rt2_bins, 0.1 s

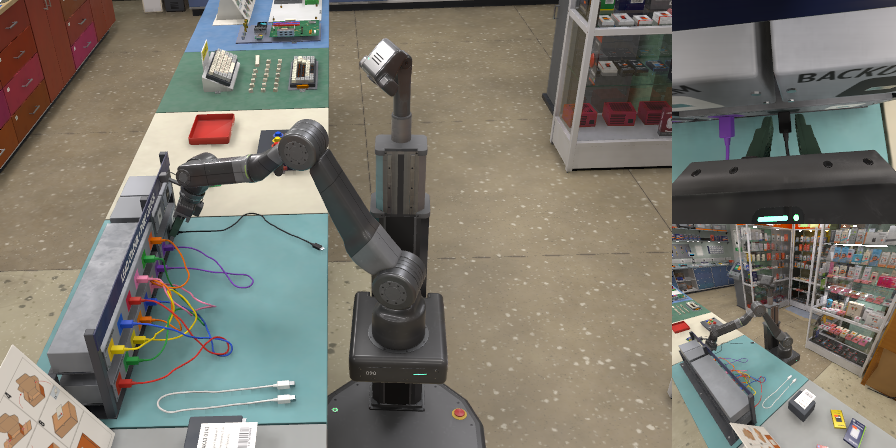R -150 -650 64, 4 -48 -88, -100 -8 0, 28. Base. Camera 1596 -13 1228, -83 -8 -54, -8 100 -3

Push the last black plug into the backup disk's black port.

0 128 130 131 128 128 128 191 128 128 128
